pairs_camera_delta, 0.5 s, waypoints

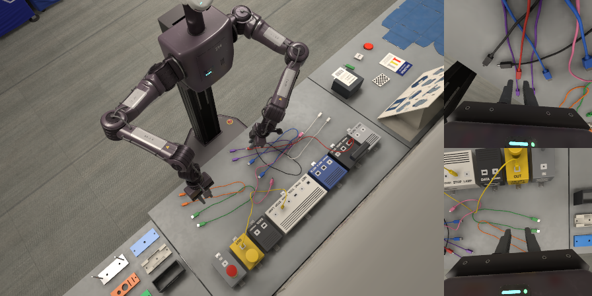R -65 209 1287, 27 60 76, -74 63 -24, 30. L 149 -19 1555, -30 44 84, 2 89 -46, 21. Base. Camera 1438, -10 -46 -88

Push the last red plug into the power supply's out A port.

R: position x=+0 y=+0 z=+0 | L: position x=-10 y=+20 z=+34 rotation rx=-0.5 ry=-0.6 rz=-0.2 | base forward=+0 left=+0 turn_left=+0.0
